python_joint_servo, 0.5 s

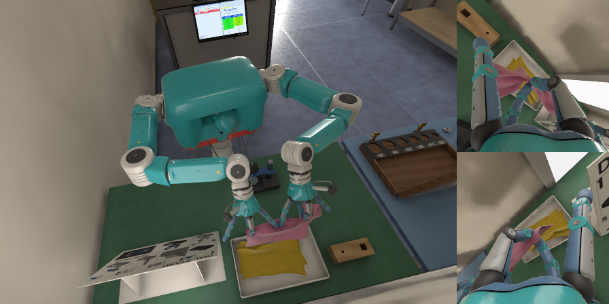R joints 98 29 -75 84 60 -83 -100, 595 -35 294, 65 -3 -76, -76 4 -65, 0, tips 0 -6 121, 83 0 119, 0 6 117, -82 0 119. L joints 87 47 -66 96 60 -79 -114, 604 140 297, 64 -4 -76, 76 -4 65, 0, tips 0 4 121, 83 0 119, 0 -9 119, -76 0 122. Torso joints 457. Base. Camera 767 -109 980, -57 11 -81, 28 96 -7
right.servo_j([1.705, 0.514, -1.302, 1.473, 1.045, -1.443, -1.740])
right.gripper.move(0.000)
right.move_thumb(0.000, -0.006, 0.121)
right.move_index(0.083, 0.000, 0.119)
right.move_middle(0.000, 0.006, 0.117)
right.move_ring(-0.082, 0.000, 0.119)
left.servo_j([1.524, 0.815, -1.150, 1.677, 1.039, -1.379, -1.989])
left.gripper.move(0.000)
left.move_thumb(0.000, 0.004, 0.121)
left.move_index(0.083, 0.000, 0.119)
left.move_middle(0.000, -0.009, 0.119)
left.move_ring(-0.076, 0.000, 0.122)
torso.move(0.457)
base.move(0.000, 0.000, 0.000)

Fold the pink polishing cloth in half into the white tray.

right.servo_j([1.600, 0.376, -1.408, 1.159, 0.810, -1.199, -1.756])
right.move_thumb(0.000, 0.021, 0.097)
right.move_index(0.085, 0.000, 0.117)
right.move_middle(0.000, -0.025, 0.087)
right.move_ring(-0.085, 0.000, 0.117)
left.servo_j([1.420, 0.660, -1.223, 1.350, 0.802, -1.063, -2.065])
left.move_thumb(0.000, -0.022, 0.096)
left.move_index(0.084, 0.000, 0.118)
left.move_middle(0.000, 0.025, 0.085)
left.move_ring(-0.076, 0.000, 0.121)
